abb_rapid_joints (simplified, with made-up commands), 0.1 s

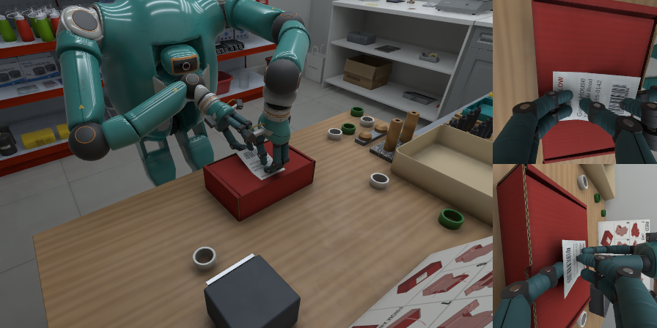R joints 59 31 -63 126 -3 -91 79, 475 9 908, 84 21 -51, 52 0 85, 19, tips 0 -21 145, 12 15 146, -12 15 147. L joints 101 23 -77 53 97 -91 49, 548 11 892, -16 0 -99, -99 2 16, 8, tips 0 15 146, 12 -11 146, -12 -11 146. Torso joints 456. Base. Camera 1027 -401 1335, -66 48 -58, 59 80 -2
T_ROB_R: MoveAbsJ [59.5,30.7,-63.2,126.4,-3.0,-91.5,79.0], v10, fine, tool0;
T_ROB_R: g_MoveTo 18.6;
T_ROB_R: Set_thumb [0.0,-20.7,145.1];
T_ROB_R: Set_index [11.5,15.1,146.4];
T_ROB_R: Set_middle [-11.5,15.1,146.5];
T_ROB_L: MoveAbsJ [100.8,22.9,-77.2,52.6,97.2,-91.1,49.2], v10, fine, tool0;
T_ROB_L: g_MoveTo 8.3;
T_ROB_L: Set_thumb [0.0,14.8,145.5];
T_ROB_L: Set_index [11.5,-10.6,145.6];
T_ROB_L: Set_middle [-11.5,-10.6,145.6];
Set_torso [455.8];
Set_base [0.0,0.0,0.0];

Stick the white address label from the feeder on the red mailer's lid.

T_ROB_R: MoveAbsJ [60.1,30.2,-61.2,127.2,1.3,-93.6,78.0], v80, fine, tool0;
T_ROB_R: Set_thumb [0.0,-19.9,144.6];
T_ROB_R: Set_index [11.5,14.7,146.4];
T_ROB_R: Set_middle [-11.5,15.3,146.5];
T_ROB_L: MoveAbsJ [100.1,22.5,-77.5,52.1,97.0,-90.7,48.8], v100, fine, tool0;
T_ROB_L: g_MoveTo 24.2;
T_ROB_L: Set_thumb [0.0,13.7,145.5];
T_ROB_L: Set_index [11.5,-27.4,151.6];
T_ROB_L: Set_middle [-11.5,-27.4,151.6];
Set_torso [454.8];
